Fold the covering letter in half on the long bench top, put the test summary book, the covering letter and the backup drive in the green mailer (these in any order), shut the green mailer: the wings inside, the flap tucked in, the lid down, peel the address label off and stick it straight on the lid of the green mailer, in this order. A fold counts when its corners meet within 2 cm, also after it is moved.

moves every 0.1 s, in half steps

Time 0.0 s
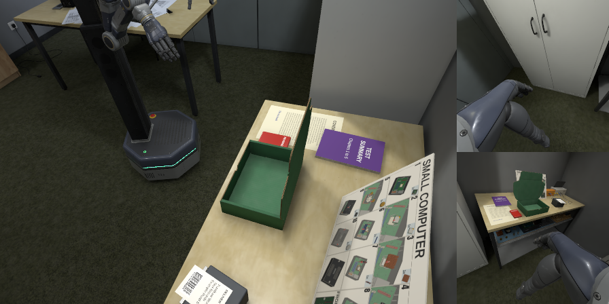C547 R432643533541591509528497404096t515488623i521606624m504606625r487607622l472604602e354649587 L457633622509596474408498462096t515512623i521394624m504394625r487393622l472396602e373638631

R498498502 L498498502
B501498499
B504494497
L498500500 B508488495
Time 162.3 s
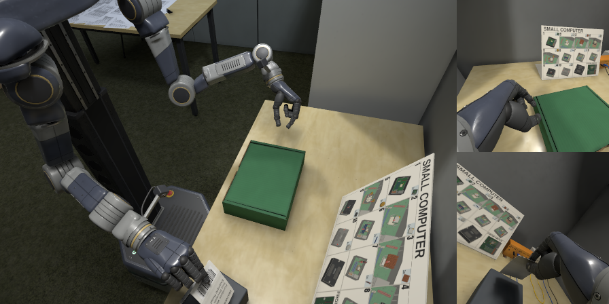C547 R472651305553577463562436456000t515538624i517549625m506544567r490541559l479540554e371651381 L531663430476576440407500537008t515470624i516437626m506456574r490460566l479461560e446649467

R471470527
R475474553498498498500
R496482577498496498500
R523494588500494496500
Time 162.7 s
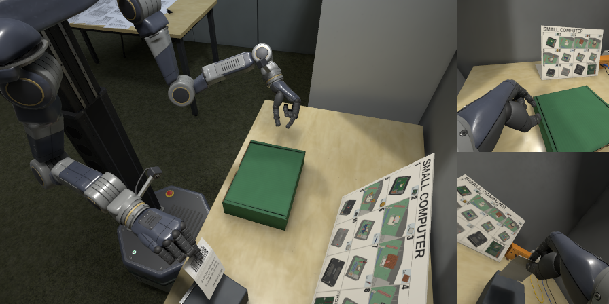C547 R469646317554575463562434458000t515538624i517549625m506544567r490541559l479540554e362649384 L531663430476576440407500537008t515470624i516437626m506456574r490460566l479461560e446649467

R545502590500492496500
R556506593498490496500
R556508593498490496500
R554508591500492496500
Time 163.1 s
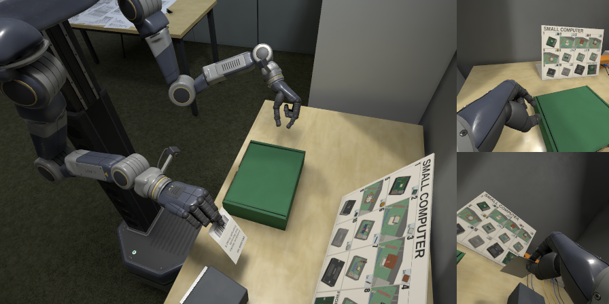C547 R482648336559573465563432462000t515538624i517549625m506544567r490541559l479540554e363649389 L531663430476576440407500537008t515470624i516437626m506456574r490460566l479461560e446649467

R554508591500492496500
R554508591498490496500
R554508591498490496500
R554506591498492496500
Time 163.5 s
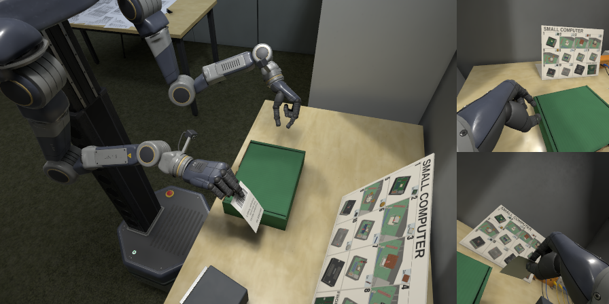C547 R492649353562571468563430467000t515538624i517549625m506544567r490541559l479540554e368650389 L531663430476576440407500537008t515470624i516437626m506456574r490460566l479461560e446649467

R554506591498492496500
R553506589498492496500
R551506587497492494500
R551506587497492494500
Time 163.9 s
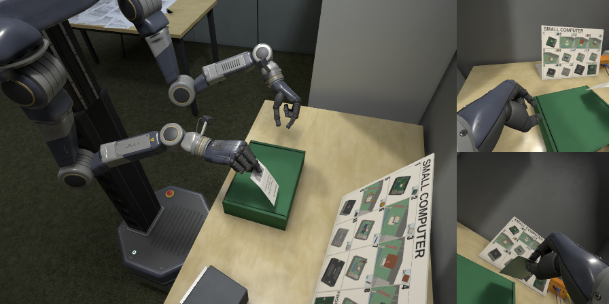C547 R506651375567568470562427472000t515538624i517549625m506544567r490541559l479540554e378652386 L531663430476576440407500537008t515470624i516437626m506456574r490460566l479461560e446649467

R549508581500492496500
R539506566500494498500
R527504547500496498500
R513500525
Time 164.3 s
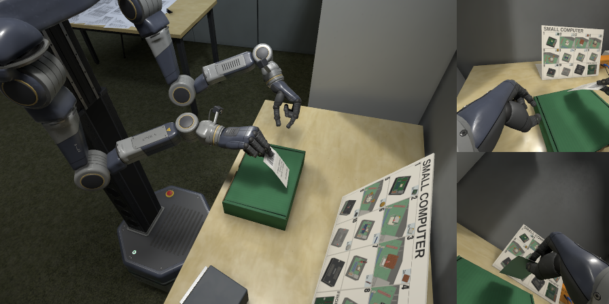C547 R514652388569567472562426475000t515538624i517549625m506544567r490541559l479540554e388653384 L531663430476576440407500537008t515470624i516437626m506456574r490460566l479461560e446649467

R501498508500498500500
hold
hold
hold
R498500500
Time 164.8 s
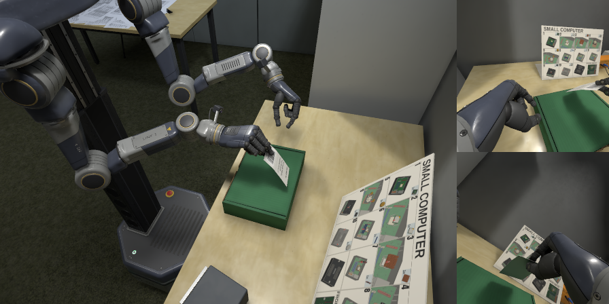C547 R514652388569567473562426475000t515538624i517549625m506544567r490541559l479540554e389653384 L531663430476576440407500537008t515470624i516437626m506456574r490460566l479461560e446649467

R496508500500500498500
R490522503498500496500
R488530503
R488528503500500496500
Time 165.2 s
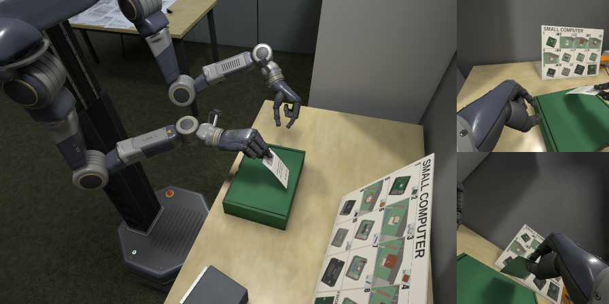C547 R513656389570566472561425476000t515538624i517549625m506544567r490541559l479540554e387653384 L531663430476576440407500537008t515470624i516437626m506456574r490460566l479461560e446649467

R486526503497502492500
R481528506495502486500
R475530509494500484500 L495502488
R473530511495500486500 L489506471
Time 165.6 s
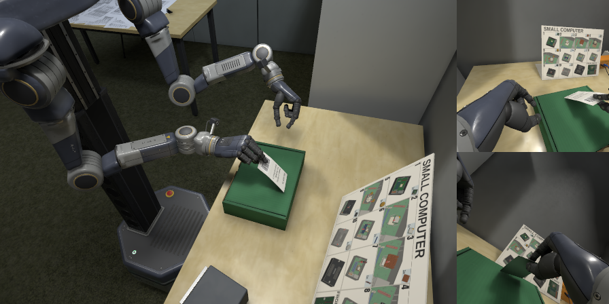C547 R510662390575559469554419478000t515538624i517549625m506544567r490541559l479540554e383653384 L531663429476576440407500537008t515470624i516437626m506456574r490460566l479461560e446649467

R473532511495500488500 L481512448
R475534509495500488500 L477518430
R477534508497500492500 L474522420
R483532508 L474522420
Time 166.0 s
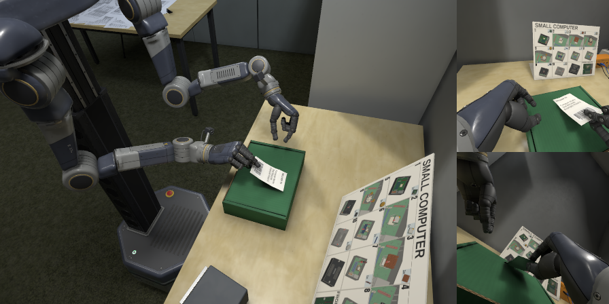C547 R505669392579552468548414481000t515538624i517549625m506544567r490541559l479540554e380653384 L527667415476576440407500537008t515470624i516437626m506456574r490460566l479461560e441650467

R488528505 L477518430
R490524503500500502500 L480514446
R492516501502500504500 L487508467
R496508500 L493502487
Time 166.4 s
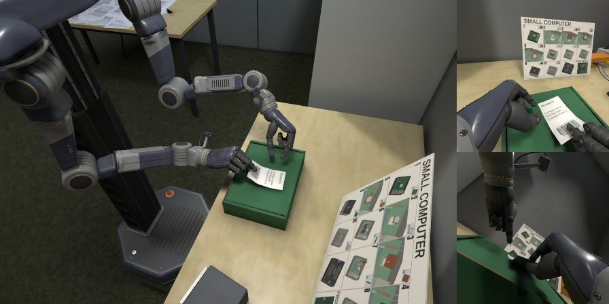C547 R503674393579553468549415480000t515538624i517549625m506544567r490541559l479540554e379653384 L523670403476576440407500537008t515470624i516437626m506456574r490460566l479461560e439650467

hold
L500498500
hold
R498498502500502500500
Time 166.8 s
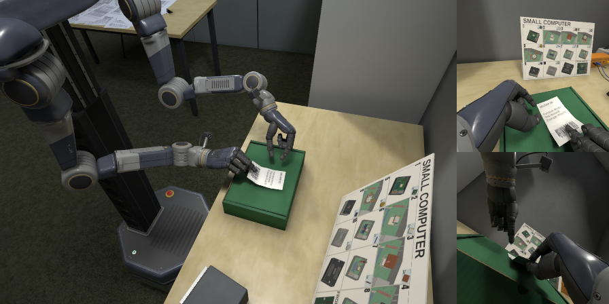C547 R503675393579553468549415480000t515538624i517549625m506544567r490541559l479540554e379653384 L523671403476576440407500537008t515470624i516437626m506456574r490460566l479461560e439650467

R501498506500506500500
R501498508500510500500 L498498502500502500500
R503498508500510500500
R503500508500510500500 L498500500
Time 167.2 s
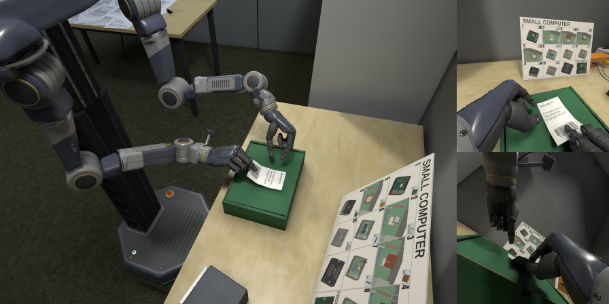C547 R503675394576553464548415477000t515538624i517549625m506544567r490541559l479540554e383653383 L523670403476576440407500538008t515470624i516437626m506456574r490460566l479461560e439650467

R501500508500512500500
R499500506500510500500
hold
hold
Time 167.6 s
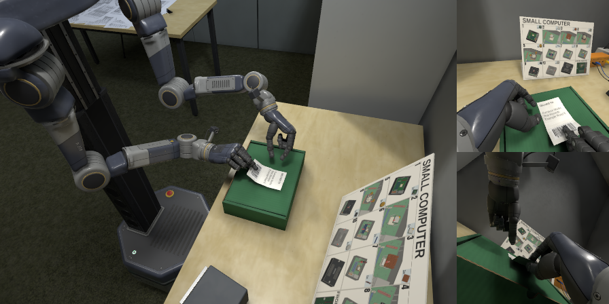C547 R503675395574553459546415474000t515538624i517549625m506544567r490541559l479540554e387653383 L523671403476576440407500538008t515470624i516437626m506456574r490460566l479461560e439650467

hold
L492502477
L487508453
L484512445
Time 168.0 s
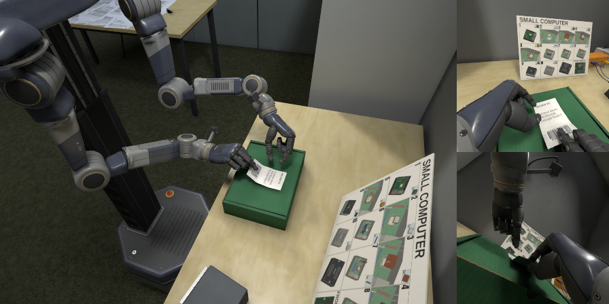C547 R503675395574553459547415474000t515538624i517549625m506544567r490541559l479540554e387653383 L521672398476576440407500538008t515470624i516437626m506456574r490460566l479461560e439650466

L485516449
L488520463
L492524479
L495528488
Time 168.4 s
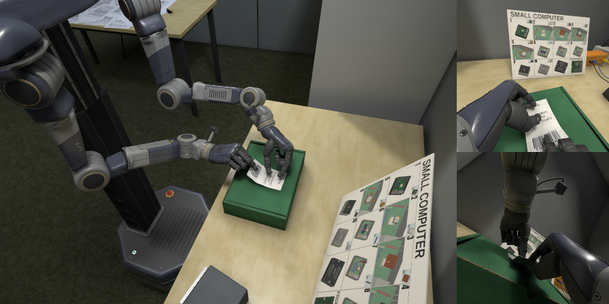C547 R503675395574553459546415474000t515538624i517549625m506544567r490541559l479540554e387653383 L519676390476576440407500538008t515470624i516437626m506456574r490460566l479461560e438650465

Rt501506498i500498499m500500499 L495528492
Rt500502500i500499500m500500499 L496518496
Rt500499500i500501500m500500501 L494514501502500500500
R500498500t500499500i500503501m500500501 L494512501t497501500i499499500
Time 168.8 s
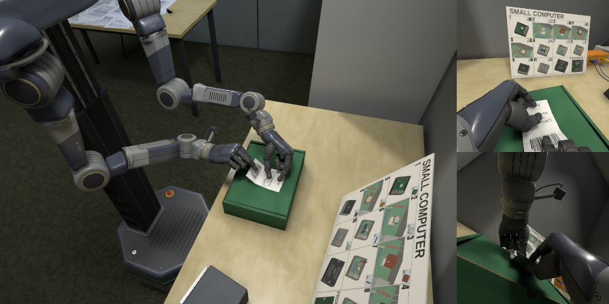C547 R503675395574553459546415474000t515536625i517549625m506544566r490541559l479540554e387653383 L519679389476576439407501537007t517469624i516438626m506456574r490460566l479461560e438650465

Rt500498499i499504501
Rt500497499i499506501 Lt496501500i499498500
Rt501492499i498515501m500499503r500500502l500500502 Lt496501500i499498500
Rt501492499m500499505r500500503
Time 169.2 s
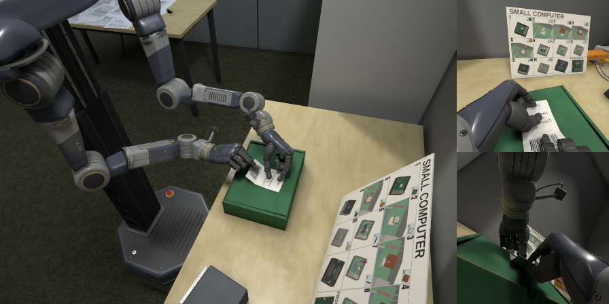C547 R504675395574553459546415474003t514531625i516553626m506544568r490541560l478540554e387653383 L519679388477576439407501537007t517469624i516438625m506456574r490460566l479461560e438650465

Rt501494499m500499505r500500504 Lt495501500i498497500
Rt501497499i500502499l500500502
Rt501499500m500500502r500500502 Lt495502500
Rt501501500r500500502l500500502
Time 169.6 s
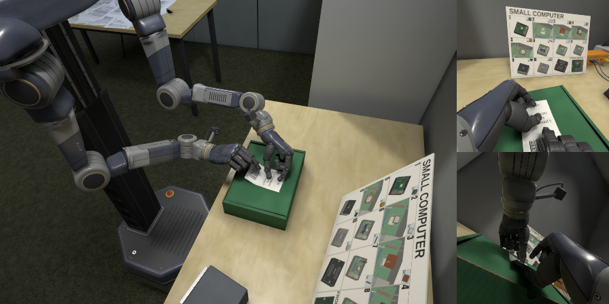C547 R504675394574553459546415474013t515524624i515563626m507543573r490541563l478540557e387653383 L519679388476576439407501537007t516469624i515437625m507456574r490460566l479461560e438650465

Rt501498500i500503500 Lt496501500i499498500
R500496500502500504500r500500502 Lt498496499i500503499m500500499r500500499l500499499
R502492500503500508500t500497500i499504500r500499501l501500501 Lt499491498i501507498m500500497r500500497l501500497
R498492500505500510500 Lt500488497i502511497
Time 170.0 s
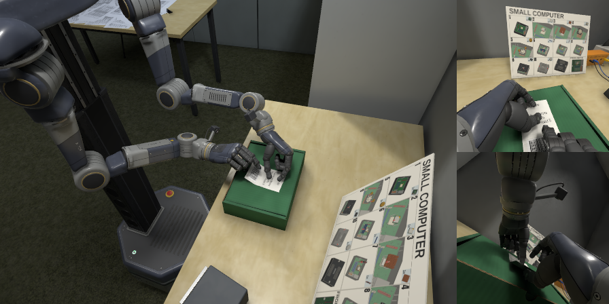C547 R504674394573556459549417473017t515522624i516565625m507543574r490541566l478540558e387653383 L519679388476576440407501537004t517467624i516440624m507456573r490460565l479461559e438650465

R490494505507500511500 Lt500489497m500500497r500500497l501500497
R481496510507500511500l500499501 Lt499495498i501504499m500500497r500500497l501500497
R472494517507498511500t500501500 Lt496508502i498490503m500500502r500500502l500500502
R466490522508498515500t500502500 Lt495508502m500501503r500499503l500500502
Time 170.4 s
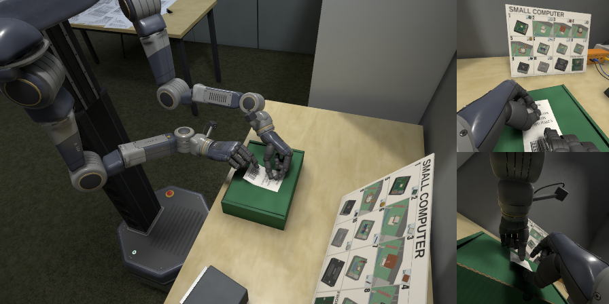C547 R501674396568563463555423469018t515521624i515566625m507543574r490540566l479539560e384653383 L519679389476576440407500537000t519462622i517447622m507456570r490460562l480461556e438650465

R471486513510500519500t500504500 Lt494516503i497484504
R482476502512498517500t500505500 L496508502t495515502i498485503m500500502r500500502l500500502
R489466487513494513500t500498500i500507500 L492510505t495514501i498486502
R489458471517492510500t500490500i500513500 L490510505502500502500t495516500i498483501
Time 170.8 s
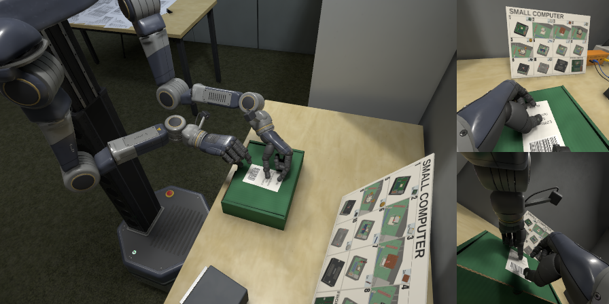C547 R496669397560574470565433464015t515525624i515567625m507543574r490540566l479539560e379652383 L519679388476576439407501537012t516473624i516436625m507457574r491460566l479461559e438650465

R486454457517492510500i500512500 L488512505t495512500i498486501
R481462436513494509500 L490512505t496515499i499481500
R479474414509496507500e454490507 L490512505
R478480404507496505500 L490512505t497513499i499480499
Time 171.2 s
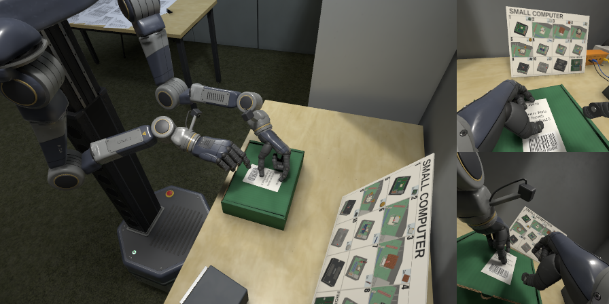C547 R492662384556580481571441461031t515515624i515579625m507543574r490540566l479539560e370651384 L517679389476576439407501537031t514486624i516423625m507456574r491460566l479461559e437650466

R476480404506498503500 L490512505t497512499i498483499
R474480400509498505500 L490510505502502504500t497512499i498487499
R474480402509498505500 L489510507t497512499i498487499
R476480406506498503500 L491510507502500502500i498490499
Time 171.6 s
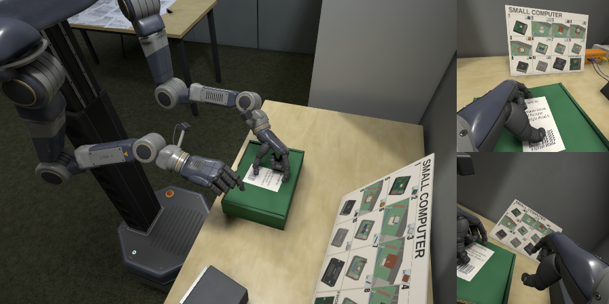C547 R487657362554583487573446459032t515515624i515579625m507543574r490540566l479539560e365649387 L516679390475576440407500538051t513499623i516410625m507456574r491460566l479461559e436651467

R479482412507498505500 L492510505t499508499i498489498
R482484427 L492510505t501504500i498491499
R487488449502498502500 L493508507t502505500i498490498
R491494475502498502500 L493508507i498492499
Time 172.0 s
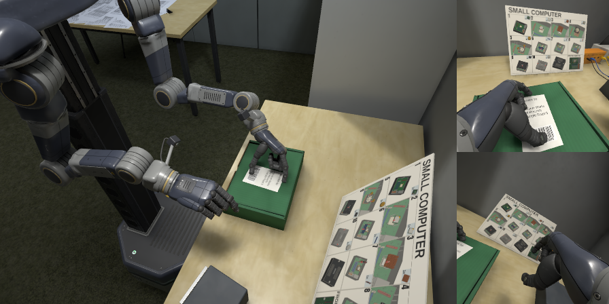C547 R483654348552585490575449458032t515515624i515579625m507543574r490540566l479539560e368650388 L514679390476576440407500537061t513505623i516403624m507456574r491460566l479461559e435651468

R497498492 L495504507t501501501i497491498
R500500500 L497488506t500497502i497493499
L499468506i497497500
L499452510502500502500i500505502
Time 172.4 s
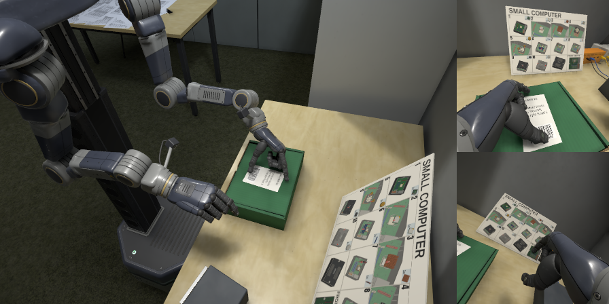C547 R483654345551585491576450458032t515515624i515579625m507543574r490540566l479539560e369651388 L514676391475576440407499537066t514506624i513392623m507456574r491460566l479461559e434651469

L500452522t501498500i502509502
L503456548i502507502
L506460574e495502507
L507462590i500499499
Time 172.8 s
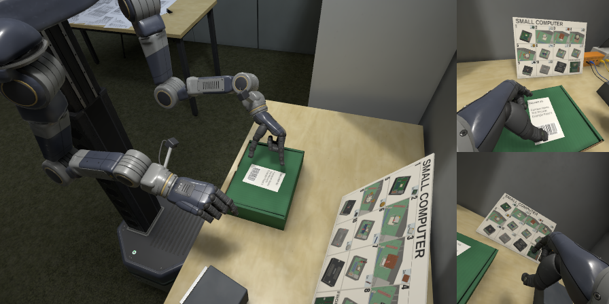C547 R483654345552585491576450458032t515515624i515579625m507543574r490540566l479539560e369651388 L515667401475577441407498537057t515504624i515406627m507456574r491460566l479461559e434651469

L508462596
L508462598i500496498
L506462596
L506464594
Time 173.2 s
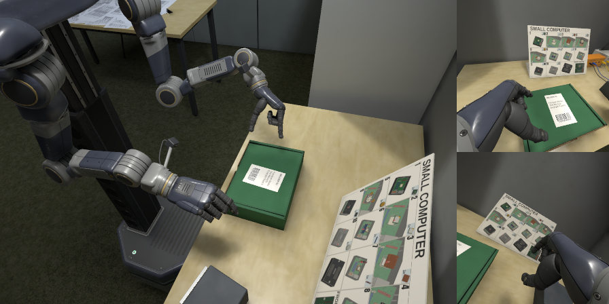C547 R483654346551585491576450458032t515515624i515579625m507543574r490540566l479539560e369651388 L516659421475577441407498537057t515504624i515407627m507456574r491460566l479461559e435651471

L507466590
L506470574i500496498
L503478552i500496498
L501488526i500496498
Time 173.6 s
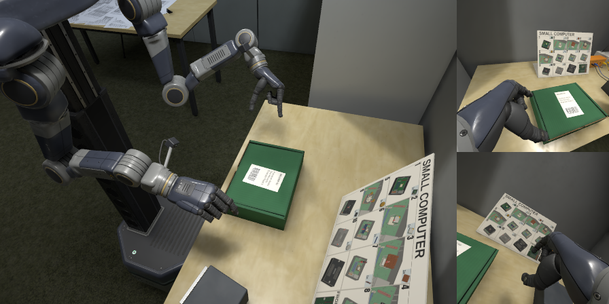C547 R483654346551585491576450458032t515515624i515579625m507543574r490540566l479539560e369651388 L518653436475577441407498537057t515504624i515407627m507456574r491460566l479461559e440651471

L499496508i500496498
Li500496498
Li500496498
Li500495498
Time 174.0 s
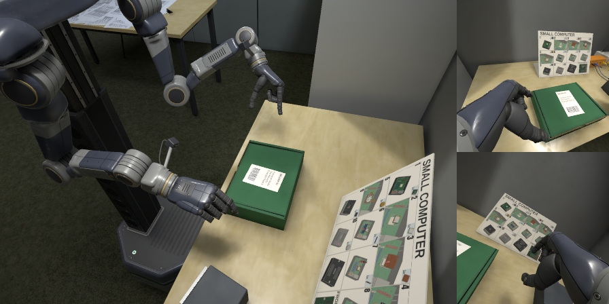C547 R483654345551585491576450458032t515515624i515579625m507543574r490540566l479539560e369651388 L518652438475577441407498537057t515504624i515407627m507456574r491460566l479461559e441650470

Li500495498
hold
Li500496498
Li500496498
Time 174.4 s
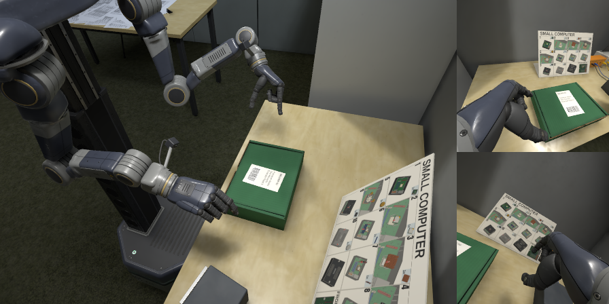C547 R483654346551585491576450458032t515515624i515579625m507543574r490540566l479539560e369651388 L518652438475577441407498537057t515504624i515407627m507456574r491460566l479461559e441650470

Li500496498
Li500496498
Li500496498
Li500496498
hold
hold
Li500495498
Li500495498
hold
Li500496498
Li500496498
Li500496498
Li500496498
Li500496498
Li500496498
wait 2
Li500495498
Li500495498
hold
Li500496498
Li500496498
Li500496498
Li500496498
Li500496498
Li500496498
Li500496498
done
